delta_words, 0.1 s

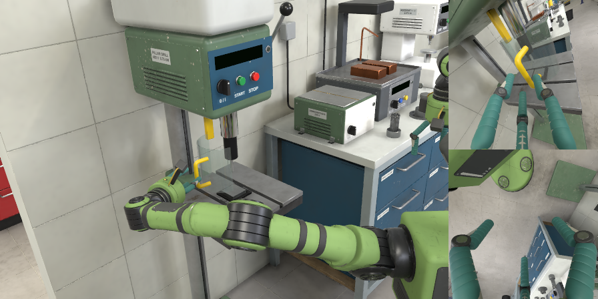R 496 476 904, 0 100 0, -100 0 6, 102. L -138 543 980, 40 14 90, 91 1 -41, 38. Camera 727, -3 43 90, 100 7 0

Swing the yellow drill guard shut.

R right 0 open 1 L right 10 down 4 away 19 ccw 1
